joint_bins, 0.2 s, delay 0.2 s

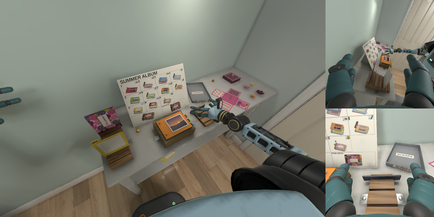R joints -39 53 17 112 65 -10 79, 488 -405 76, 91 16 -37, 16 -99 -4, 112, tips 19 -72 128, 19 72 128, -19 72 128, -19 -72 128. L joints 28 46 15 89 -58 96 -128, 473 302 364, 22 -97 -15, -93 -25 26, 112, tips 19 66 131, 19 -66 131, -19 -66 131, -19 66 131. Torso joints 693. Base. Head -20 49. Camera 126 -27 590, 62 -23 -75, -34 -94 0

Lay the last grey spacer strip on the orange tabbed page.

128 128 128 128 128 128 128 255 128 128 128 128 128 128 128 128 128 128 128 128 128 128 128 128 128 128 128 255 128 128 128 128 128 128 128 128 128 128 128 128 128 128 128 128 128 128
